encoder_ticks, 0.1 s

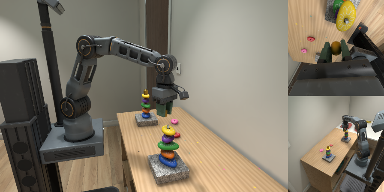R joints 36 19 88 0 75 -157, 434 -275 1032, -2 2 -100, -86 -51 1, 28. Torso joints 435. Base. Camera 214 -891 1294, 21 93 -29, 97 -23 -2
2462,2266,3047,2051,2896,260,28,435,0,0,2048

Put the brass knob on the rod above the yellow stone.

2511,2290,3004,2049,2903,240,1,435,0,0,2048
